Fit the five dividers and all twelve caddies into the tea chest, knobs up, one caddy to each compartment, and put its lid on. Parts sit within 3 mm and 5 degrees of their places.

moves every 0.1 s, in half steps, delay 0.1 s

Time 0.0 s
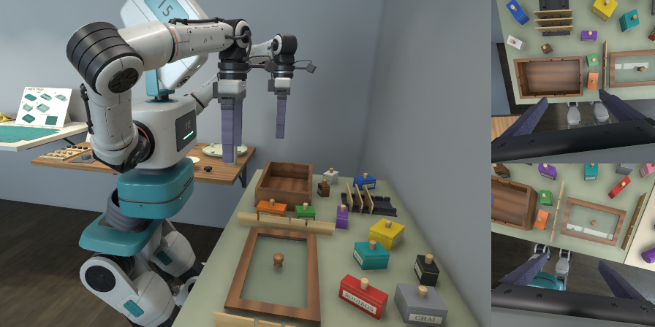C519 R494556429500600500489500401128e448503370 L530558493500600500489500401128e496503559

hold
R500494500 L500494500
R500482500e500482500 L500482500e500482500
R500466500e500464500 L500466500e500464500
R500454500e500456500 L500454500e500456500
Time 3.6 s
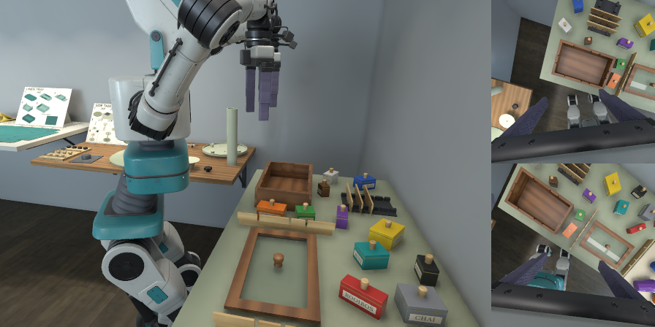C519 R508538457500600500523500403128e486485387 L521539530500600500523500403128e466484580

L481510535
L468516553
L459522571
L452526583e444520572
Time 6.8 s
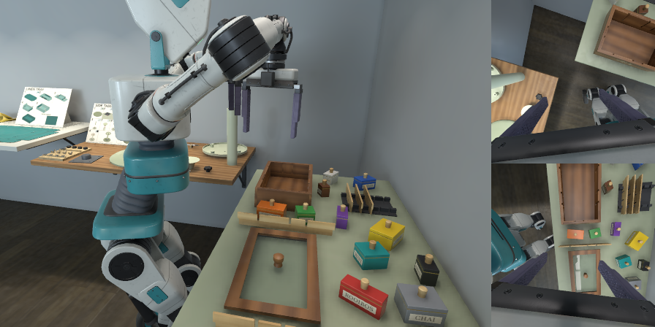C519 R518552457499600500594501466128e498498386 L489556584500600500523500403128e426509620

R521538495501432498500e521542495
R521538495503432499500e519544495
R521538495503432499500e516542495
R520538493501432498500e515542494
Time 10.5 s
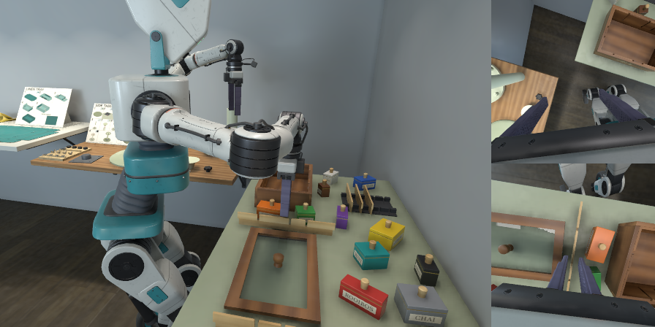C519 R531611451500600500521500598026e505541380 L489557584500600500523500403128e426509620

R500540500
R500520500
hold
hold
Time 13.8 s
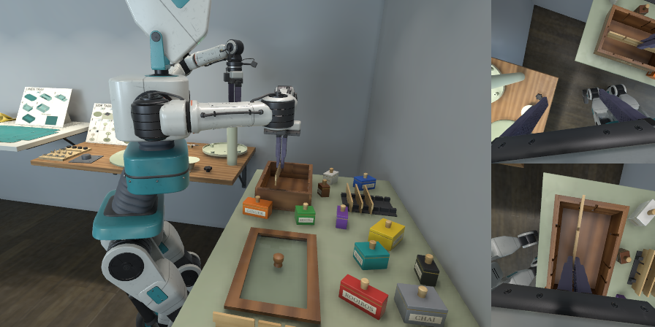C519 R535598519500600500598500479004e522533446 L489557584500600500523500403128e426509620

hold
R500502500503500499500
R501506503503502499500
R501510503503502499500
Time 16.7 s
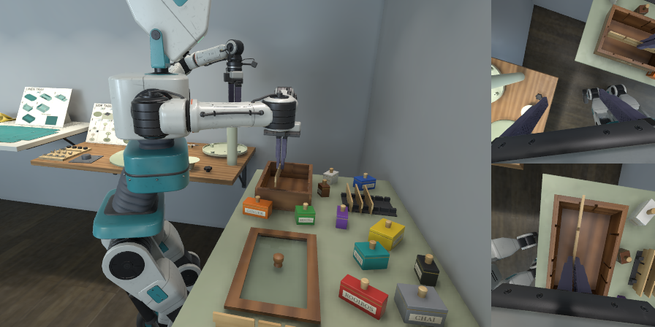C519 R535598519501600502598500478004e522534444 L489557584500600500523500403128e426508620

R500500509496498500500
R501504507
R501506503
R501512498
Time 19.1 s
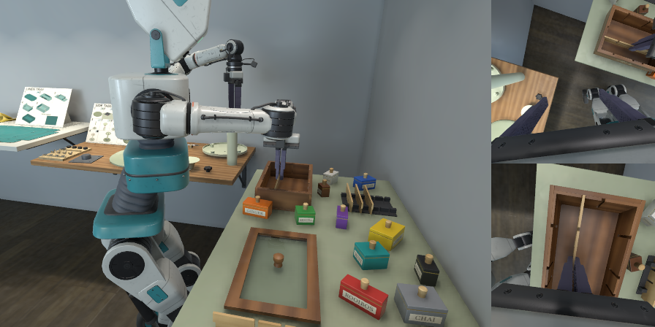C519 R535610520500600500598500479004e522540446 L489557584500600500523500403128e426508620

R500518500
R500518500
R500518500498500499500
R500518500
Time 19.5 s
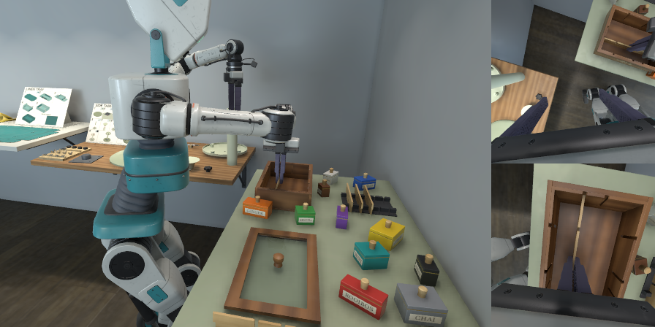C519 R535613520500600500598500479004e521542446 L489557584500600500523500403128e426508620

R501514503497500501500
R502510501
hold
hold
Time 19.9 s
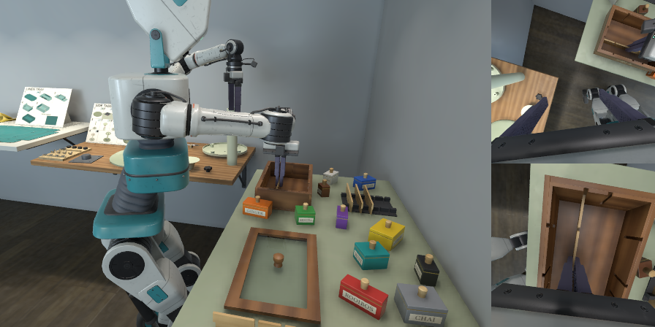C519 R535616520500600499598500479004e521543447 L489556584500600500523500403128e426508620

hold
R500502500498500499512
hold
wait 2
R500488500
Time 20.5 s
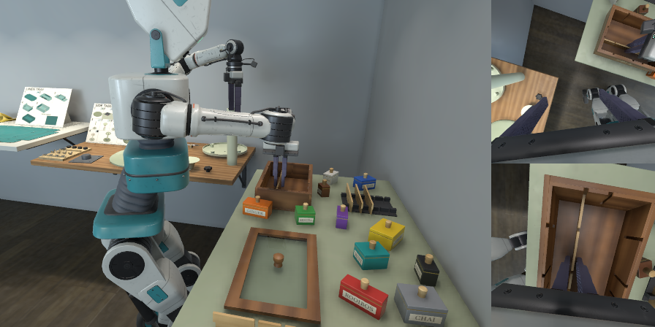C519 R535616520501600498598499479016e521543447 L489557584500600500523500403128e426508620

R500468500e503478499
R500444500500504500500e504464497
R498422495500508500500e504460493
R497420473502514501510e508460470 Le500500500
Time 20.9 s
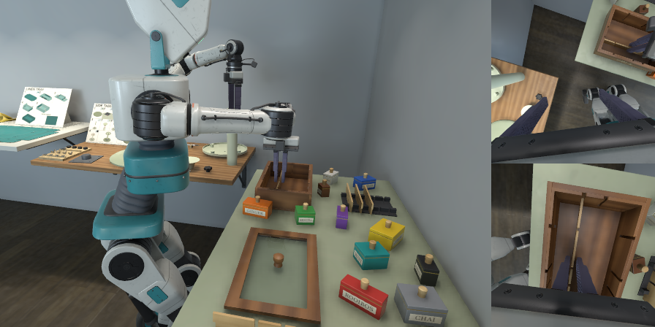C519 R535610520501600498598499478016e521539447 L489557584500600500523500403128e426509620

R495440435499522502500
R494462408499528502500
R494482396500530500500
R493496393500528500500
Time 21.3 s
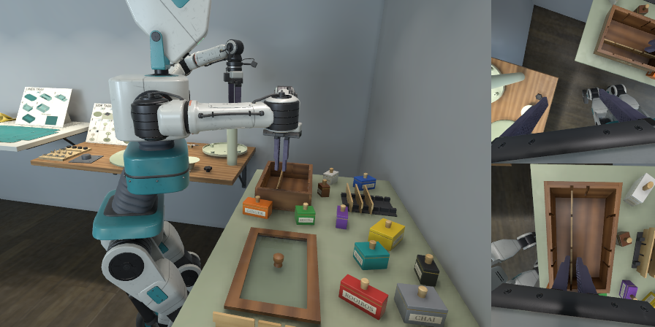C519 R534596508500600499593499463022e523533434 L489557584500600500523500403128e426509620

R492502390499528502500e487500390
R490502389498528504500e480498395
R490502389499528502500e471502395
R491504392499530502500e463502397
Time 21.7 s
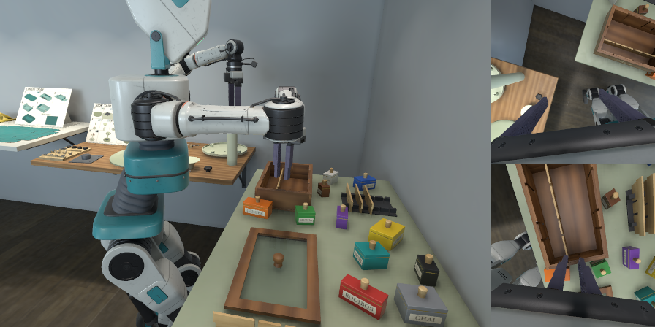C519 R532595484501600499583499444026e521533410 L489557584500600500523500403128e426509620

R491504392499530502500
R492502390499528502500
R492500390499528502500
R491500392499528502500
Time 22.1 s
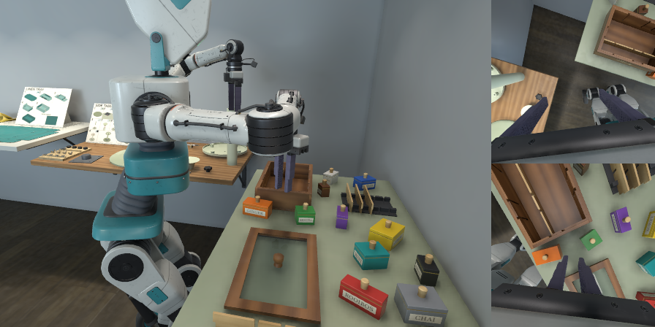C519 R531595460500600500568500427026e511534387 L489557584500600500523500403128e426510619

R491500392499528502500
R492502390499528502500
R492502390497528501500e420496438
R491500392497528501500
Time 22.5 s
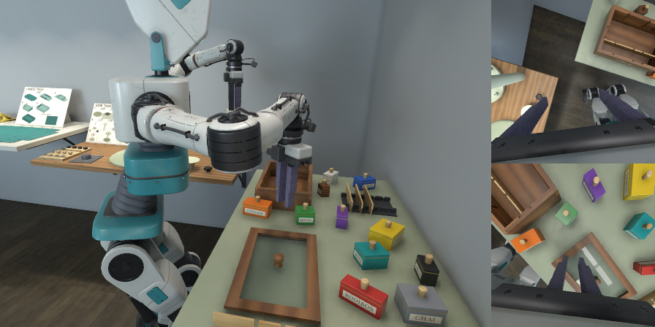C519 R529595436500600500551501414026e494535369 L489557584500600500523500403128e426510619

R493500393500528500500
R493502393500528500500
R493500393498528499500
R491498392497528501500
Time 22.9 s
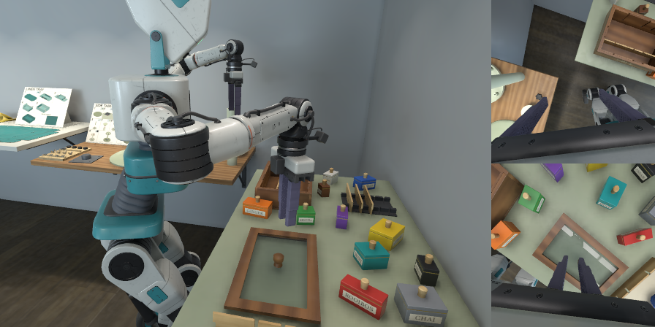C519 R527596412500600501531501405026e475535358 L489557584500600500523500403128e426509620

R492500390497528501500
R494502391500528500500
R493502393500528500500
R491502392498528499500e452502492
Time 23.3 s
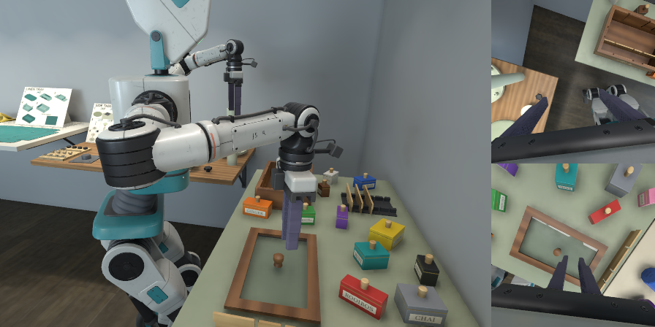C519 R526596388500600501510501400026e459535353 L489557584500600500523500403128e426509620

R491504392498528499500e460504494
R493508398498528499500e470504497
R493512409497524501500e480500498
R494516428497518501500e488500498
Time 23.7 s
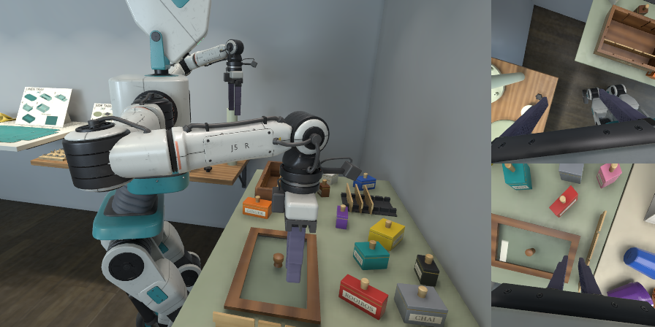C519 R524597364500600501488501401026e450535352 L489557584500600500523500403128e426509620

R498520451498512499500e494500499
R499518472
R500508488
hold
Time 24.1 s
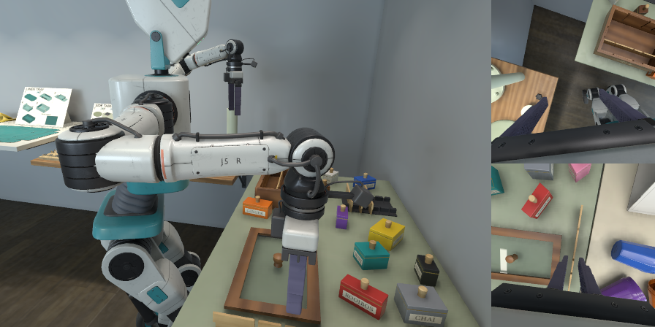C519 R523600353500600501479501402026e448535352 L489557584500600500523500403128e426509620

hold
hold
R500520500
R500544500
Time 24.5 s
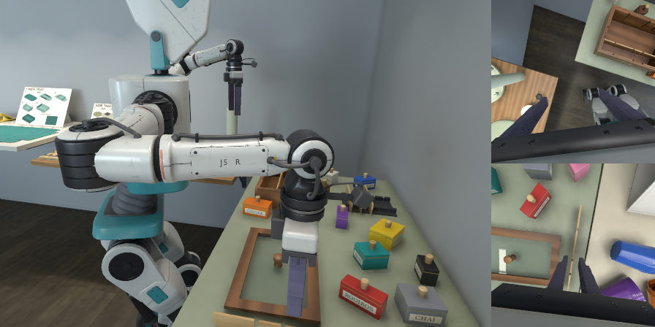C519 R523601352500600500479500402026e448535352 L489557584500600500523500403128e426509620

R503560499
R503566499
R500556500
R500538500
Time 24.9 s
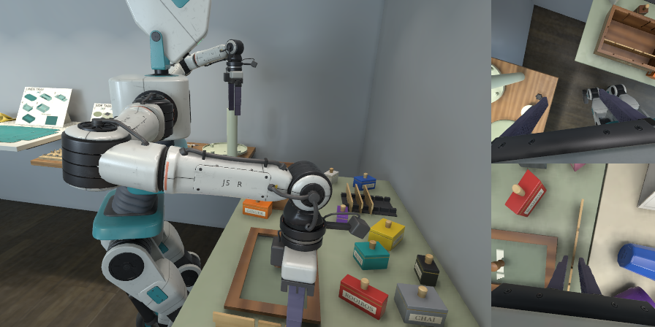C519 R523614352500600500479500402026e449535352 L489557584500600500523500403128e426509620

R502518501
R500506500
hold
hold
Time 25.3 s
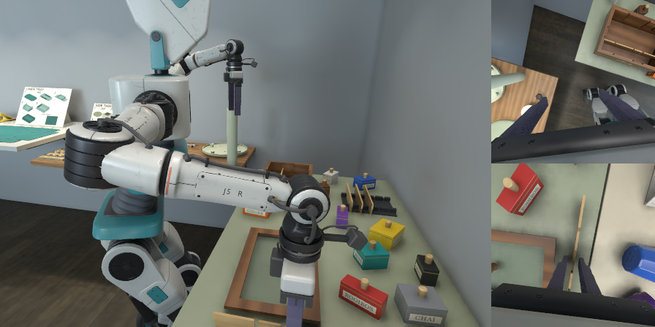C519 R523618352500600500479500402026e450535352 L489557584500600500523500403128e426509620

R500500500500500500474
hold
hold
hold
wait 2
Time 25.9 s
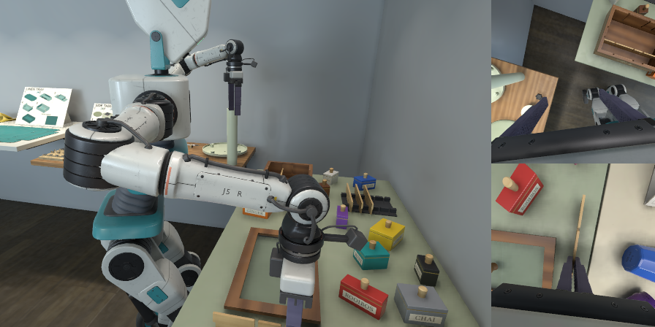C519 R523618352500600500479500402004e450535352 L489557584500600500523500403128e426509620

R502496501
R502480501
R500460500
R498438499
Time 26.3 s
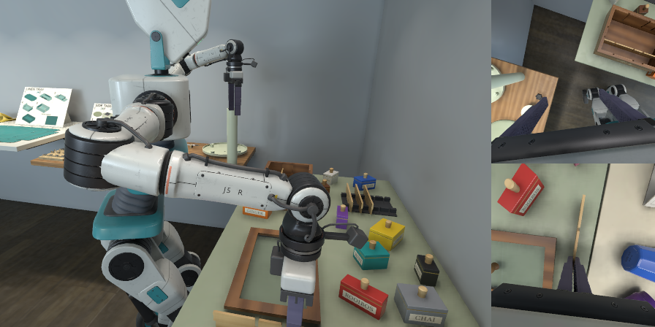C519 R524616352500600500479500402004e449535352 L489557584500600500523500403128e426509620

R501420503e495504497
R502412517500494500500e502508501
R505414537500488500500
R509438567499480502500
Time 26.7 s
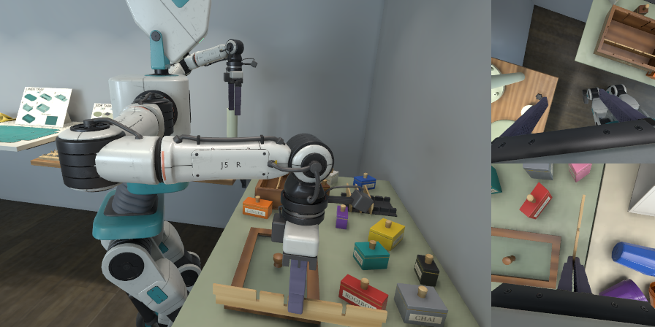C519 R524600354501600500481500402004e448535352 L489556584500600500523500403128e426509620

R511464591501474503500
R514486604502472501500
R514496606502472501500
R514500606500470500500
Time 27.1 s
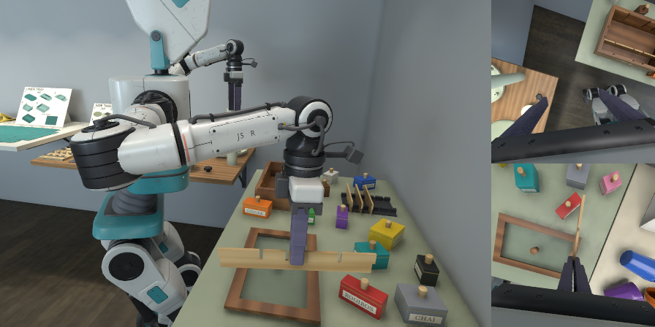C519 R526590372500600500498500400004e454535352 L489557584500600500523500403128e426509620

R514500606500470500500
R514500606502472501500
R514500606502472501500
R514500606503472499500
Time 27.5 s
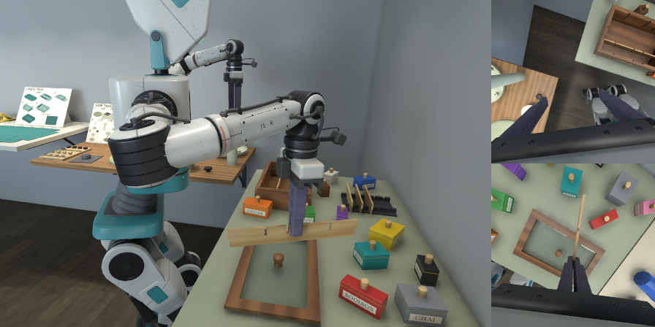C519 R529590395500600499521499402004e467535355 L489557584500600500523500403128e426509620

R514500606503470499500
R514500606502470501500e577492538 Le500500500
R514500606500472500500
R515498604501472498500
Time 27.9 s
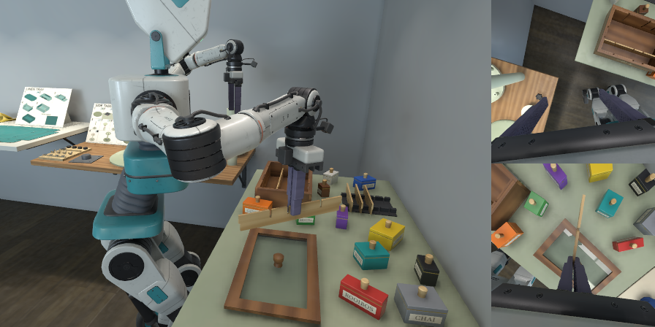C519 R532590419500600500542500409004e484534362 L489557584500600500523500403128e426509620

R514500604503472499500
R514500604502472501500
R514500606500472500500
R514500606501470498500e564490579
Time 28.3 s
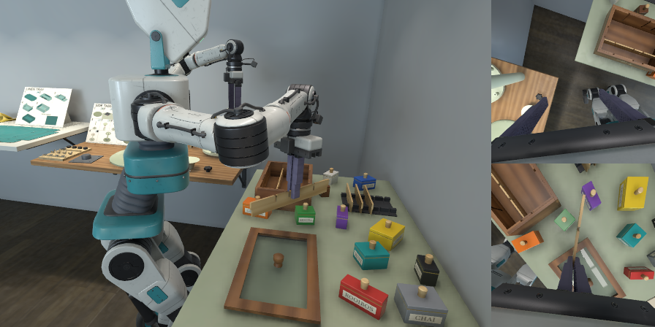C519 R535590442500600500561500421004e502533376 L489557584500600500523500403128e426509620

R514500606501470498500
R515500604503472499500
R515500604503472499500
R514500606501472498500
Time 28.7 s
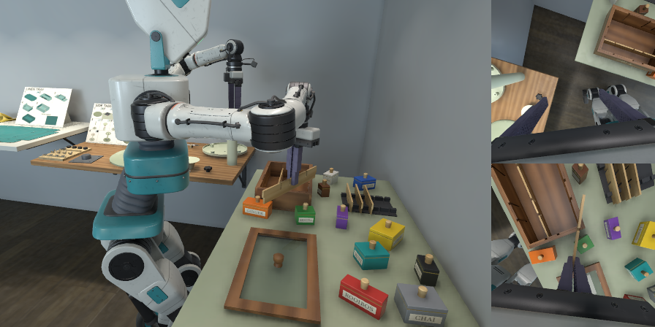C519 R538590466500600500577500436004e515532395 L489557584500600500523500403128e426509620

R513498605501472498500
R513500605501470498500e522490597
R515500604503470499500
R515500604503472499500
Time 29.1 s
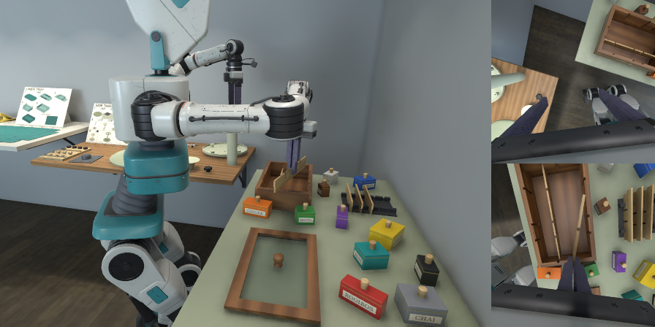C519 R541590489500600500589500455004e522531417 L489557584500600500523500403128e426509620

R514502604501474498500
R512514589501476498500
R512524573501480498500
R508530543
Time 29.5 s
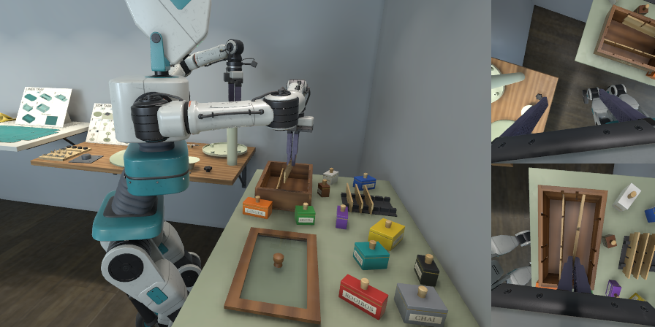C519 R544592511499600499597500474004e523532440 L489557584500600500523500403128e426510619

R504530518501496498500
R503520504
R503508499
hold
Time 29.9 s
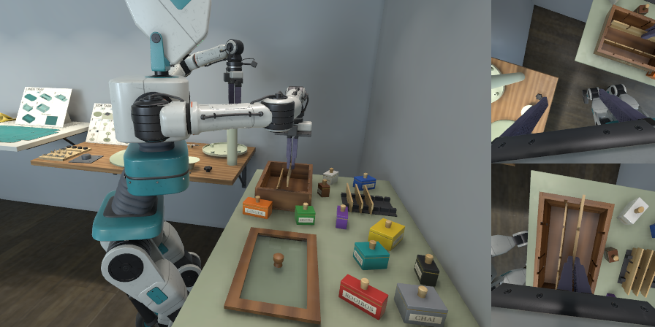C519 R545597517500600500598500479004e522535446 L489557584500600500523500403128e426510619

hold
hold
hold
R499502502503502499500
R499506502
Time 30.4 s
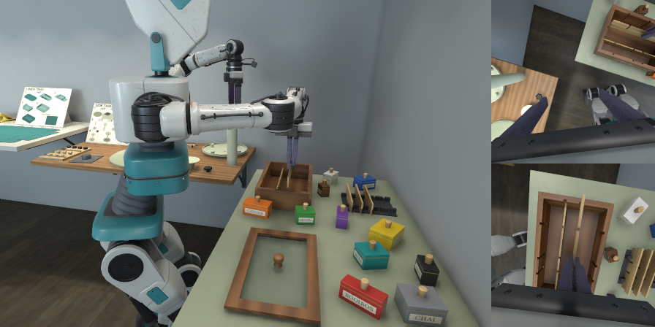C519 R545598517500600500598500479004e522535446 L489557584500600500523500403128e426510619

R498512499503500499500
R498516499504500500500
R500518500
R500518500
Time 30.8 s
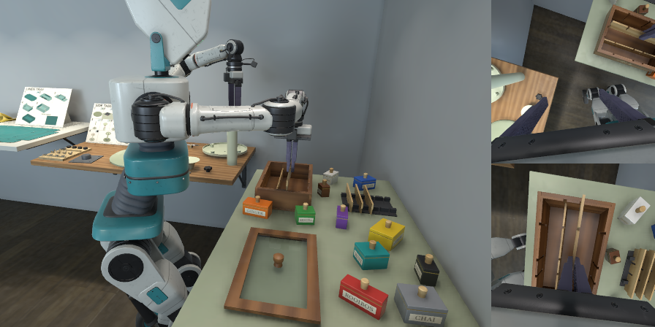C519 R545600517501600503598500478004e522536444 L489557584500600500523500403128e426510619

R500516500
R500512500
R501510498
R499506497
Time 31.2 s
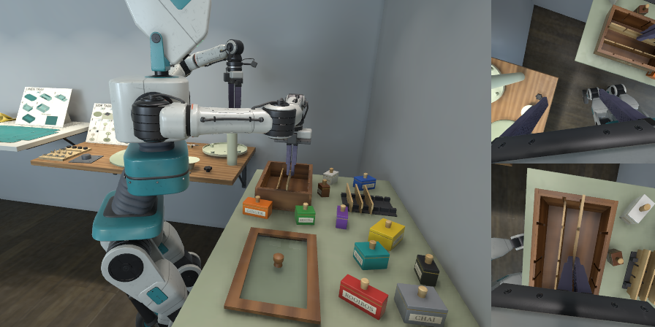C519 R545604517501600503598500478004e522538443 L489557584500600500523500403128e426510619

R499504497
R499506497
R499508497498500499500
R499510497
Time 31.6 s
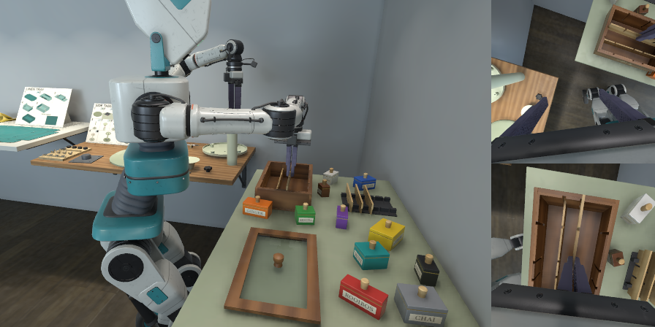C519 R545605517501600503598500478004e522539443 L489557584500600500523500403128e426510619

R499512497
R499512497
hold
hold
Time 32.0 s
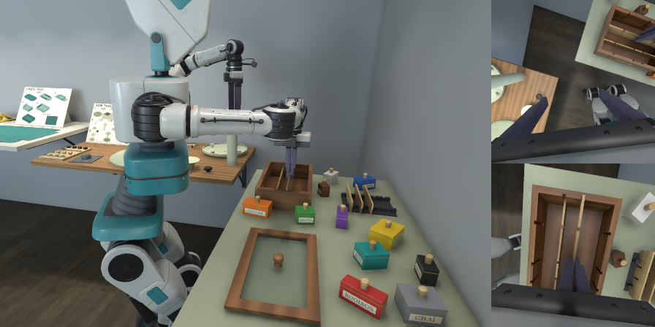C519 R544607517501600502598499478004e522540444 L489557584500600500523500403128e426510619

R502502496
hold
hold
R502508496
R502516496
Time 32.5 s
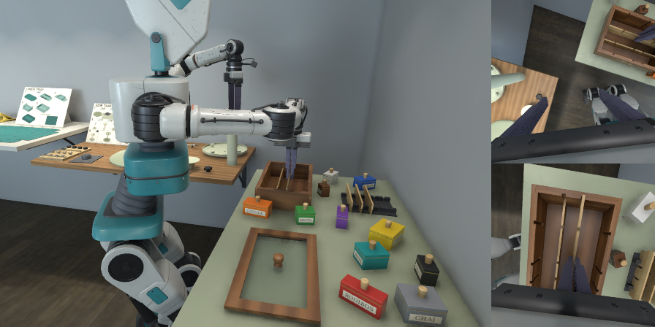C519 R545607517501600502598500478004e522540444 L489557584500600500523500403128e426510619

R502520496
R502520496
R502520496
R502520496
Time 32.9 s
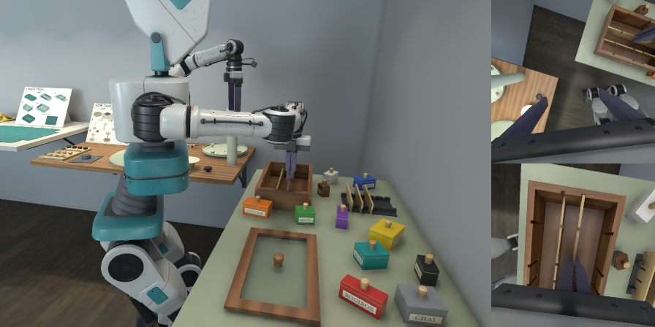C519 R545611517501600502598500479004e522542444 L489557584500600500523500403128e426510619

R502520496
R502520496497500501500
R501518498
R501512498
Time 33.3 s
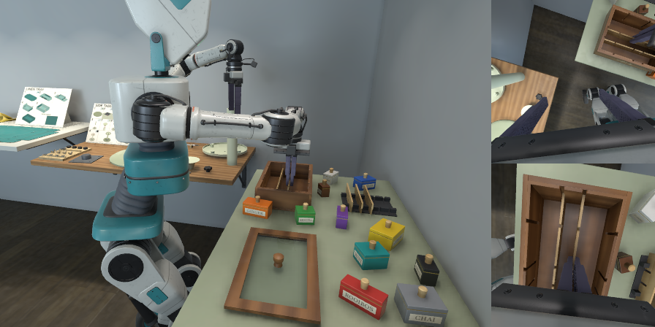C519 R545615517500600502598500479004e522544445 L489557584500600500523500403128e426510619

R501506498
hold
hold
R501502498500500500512
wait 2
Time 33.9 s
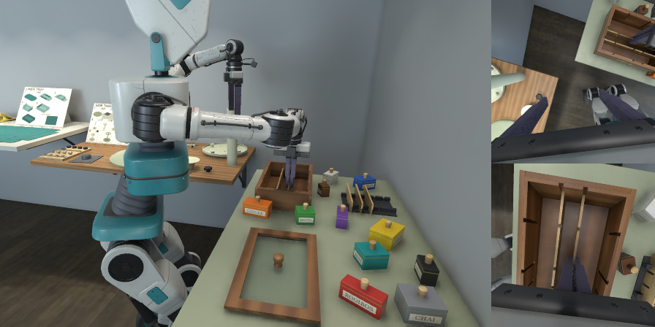C519 R545616517500600501598500479004e522545445 L489557584500600500523500403128e426510619

hold
hold
hold
R500488500
R500470500
